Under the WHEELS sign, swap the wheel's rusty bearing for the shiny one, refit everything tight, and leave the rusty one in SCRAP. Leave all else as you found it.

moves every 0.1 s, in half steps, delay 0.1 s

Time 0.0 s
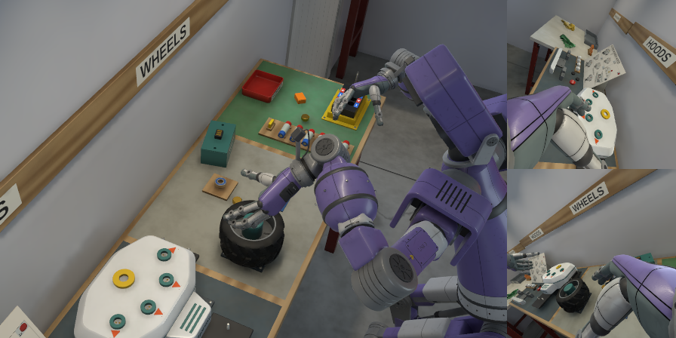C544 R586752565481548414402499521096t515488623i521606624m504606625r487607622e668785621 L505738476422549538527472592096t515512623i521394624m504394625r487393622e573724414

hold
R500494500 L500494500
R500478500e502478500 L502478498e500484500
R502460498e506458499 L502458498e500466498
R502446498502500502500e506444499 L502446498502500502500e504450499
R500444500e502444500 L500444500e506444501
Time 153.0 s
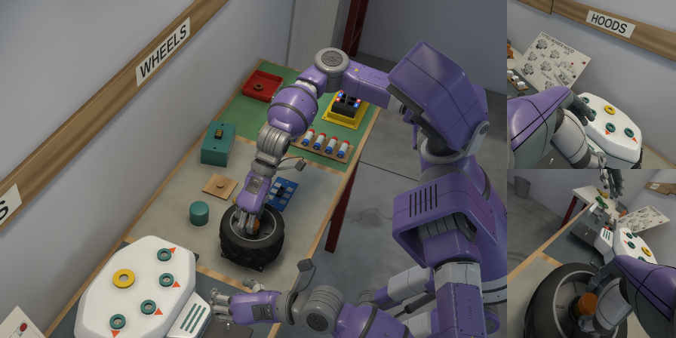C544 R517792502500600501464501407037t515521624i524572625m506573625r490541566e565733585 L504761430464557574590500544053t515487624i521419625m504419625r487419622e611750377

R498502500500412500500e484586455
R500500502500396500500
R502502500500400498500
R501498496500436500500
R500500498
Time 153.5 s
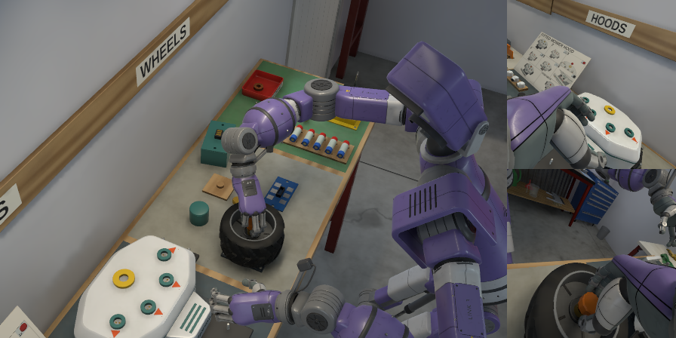C544 R517792502500600500538500407037t515521624i524572625m506573625r490541566e560745571 L504761430464557574590500544053t515487624i521419625m504419625r487419622e611750377

hold
R500500502502500500500
hold
hold
Rt500504500i500497500m500495500
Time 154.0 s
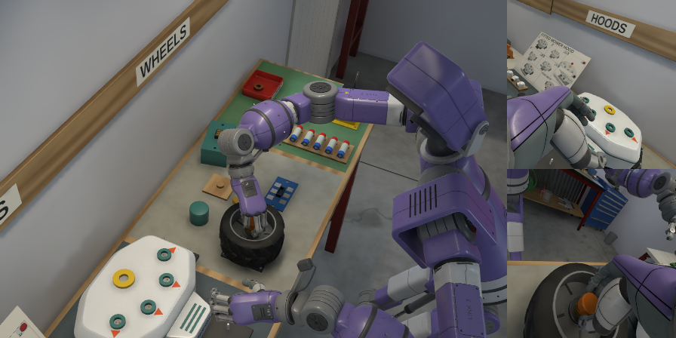C544 R517792502500600501539501408037t515521624i524572625m506573625r490541566e559745570 L504761430464557574590500544053t515487624i521419625m504419625r487419622e611750377

Rt500505500i500496500
R500500500500502500500m500495500
Rt500499500i500496500m500495500
R500502500500504500500m500499500
R500502500500504500500t500501500i500501500m500499499
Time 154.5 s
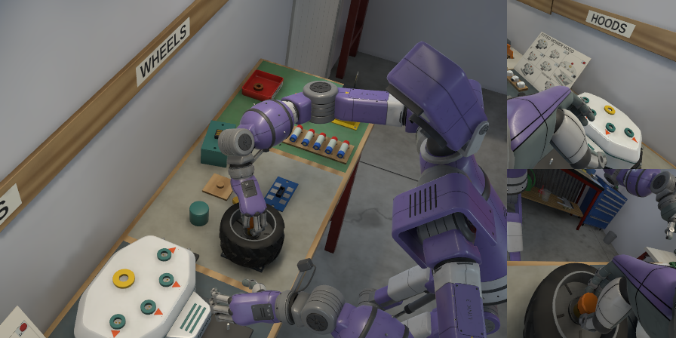C544 R517792502500600501538501408030t515523624i524568625m506567626r490541566e560745570 L504761430464557574590500544053t515487624i521419625m504419625r487419622e611750377

R500500502500508500500t501509498i500499499m500496498r500500499
R500500502500514500500t501515497i499495499m500493498r500500497
R500500500500536500500t501514497m500492498
R500500500500558502500i499494499m500492497r500500497
R500500500500580502500t502513497r500500497
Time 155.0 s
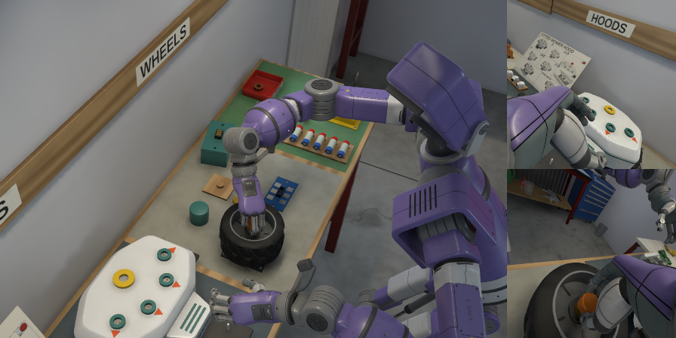C544 R517792502500600501514501401027t514525624i524567625m506566625r490541563e562745577 L504761430464557574590500544053t515487624i521419625m504419625r487419622e611750377

R500500502500590500500e526476560
R500500502498594500500t502515496i499494498m500492497r500500497
R502500500498594500500t502517496i499493498m499491497
R502500500500592502500t502519495i499492498m499490496r500501497e506490515
R500500500500594500500
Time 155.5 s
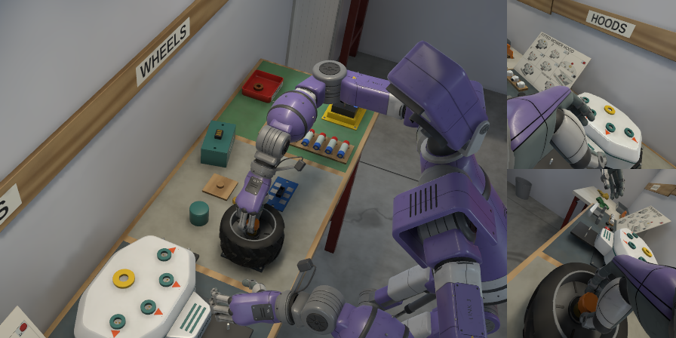C544 R517792502500600501439501421026t514526624i524567625m506566625r490541558e566740587 L504761430464557574590500544053t515487624i521419625m504419625r487419622e611750377

R500500500500600500500t503518495r500501498
R500500500500606500500r500501499
R500500500500616502500
R500500500500624502500e463512410
R498500500502624500500
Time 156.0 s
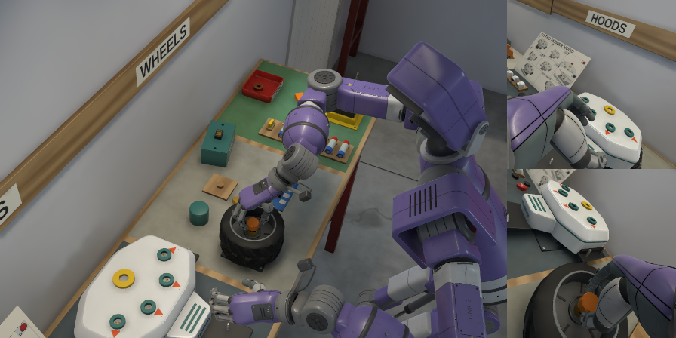C544 R517792502500600499400500503026t514526624i524567625m506566625r490542556e561743576 L504761430464557574590500544053t515487624i521419625m504419625r487419622e611750377

R500500500502626500500e467494387
R500502500502624498500e472458387
R500500500502626500500e480448388
R500500500502626500500e490468392
R500500502502626498500e497472397
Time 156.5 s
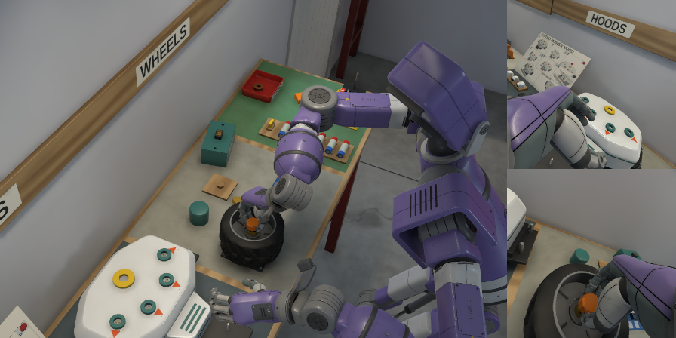C544 R517792502499600499457500590026t513526624i524566625m506566625r490542556e555737549 L504761430464557574590500544053t515487624i521419625m504419625r487419622e611750377

R500500502502624498500e505466404
R500498500502602498500t505519495r500501499e508472420
R500498500500560500500
hold
hold
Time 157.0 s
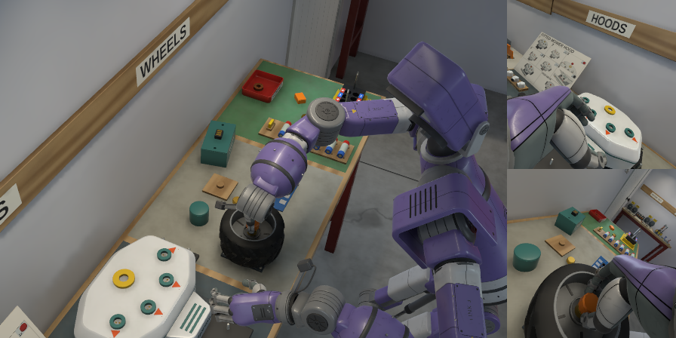C544 R517792502499600500523500597026t513526624i524566625m506566625r490543555e556732534 L504761430464557574590500544053t515487624i521419625m504419625r487419622e611750377

hold
R500500500500500500500
hold
hold
hold
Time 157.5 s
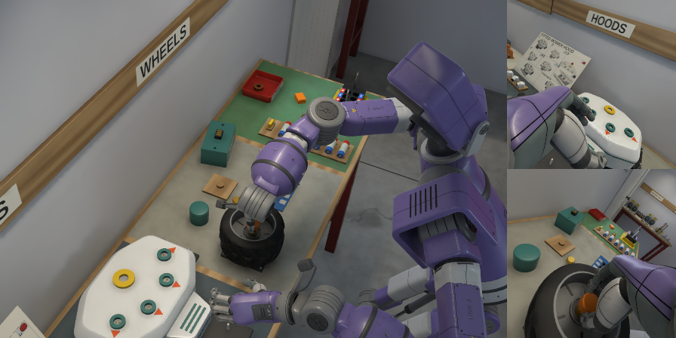C544 R517792502498600500523500597026t514526624i524566625m506566625r490543555e556732535 L504761430464557574590500544053t515487624i521419625m504419625r487419622e611750377

R500500502501498496500t504512497i499495499m500494498
R500500502501494496500t501503500i500499500m500498500
R500500502501478496500t500499500i500501500m500501500
R500500500501454496500t500499500i500502500m500502500e497500526
R500500500500418498500t500499500i500502500m500502500e495502556
R502502500500390498500t500499500i500503500m500502500e494508578
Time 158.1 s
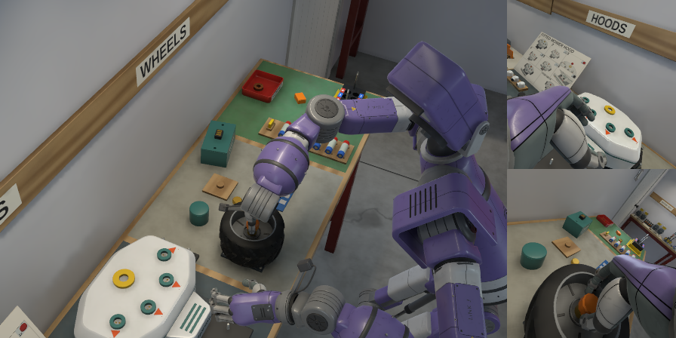C544 R517792502500600500500500600030t514523624i524568625m505568625r490543555e556732540 L504761430464557574590500544053t515487624i521419625m504419625r487419622e611750377

R502500500500380498500t499498500m500503500e498508591
R500500500500374498500t499498500e505504601
R500498500500376500500m500501500
R502500500500376500500t501500500i500501500m500501500r500498504
R502500500500374500500i500502500m501501500r500499505
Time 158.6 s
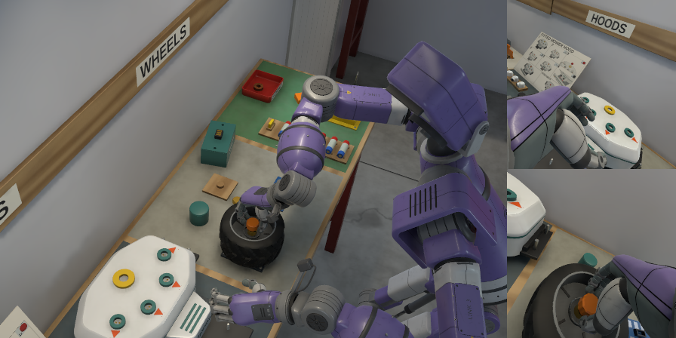C544 R517793502500600501412500547035t513521624i524571625m505571625r490543555e557731565 L504761430464557574590500544053t515487624i521419625m504419625r487419622e611750377

R500500500500376498500r500499505e533488599
R500502500500382498500t501500500m501501500r500499506
R500500500498386498500m500501500e532488567
R500502500498400498500r500499504
R498498500498410500500
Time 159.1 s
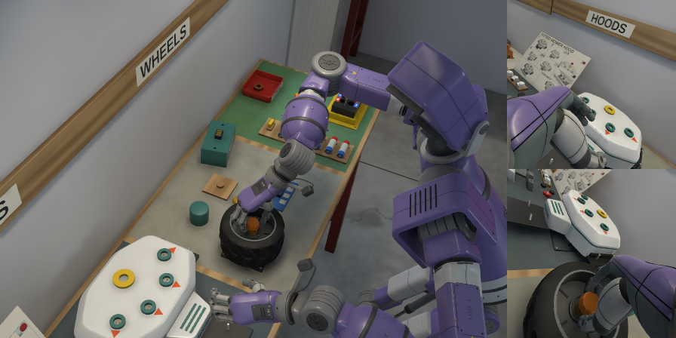C544 R517793502500600502415501447037t515521624i524572625m506573625r490541564e565728585 L504761430464557574590500544053t515487624i521419625m504419625r487419622e611750377

R498500500498418498500
R496498499498422498500
R496500497498420500500e493552489
R498500498500418500500e491580479
R500502500500410500500e484588454
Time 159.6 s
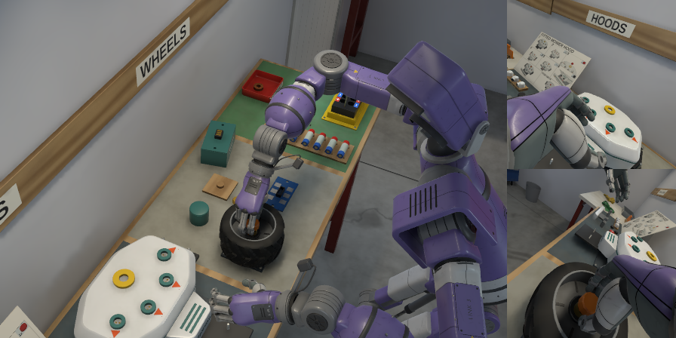C544 R517792502500600501471501404037t515521624i524573625m506573625r490540566e564738584 L504761430464557574590500544053t515487624i521419625m504419625r487419622e611750377

R500502500500394498500
R500500498500402500500
R503500496500440500500
hold
hold
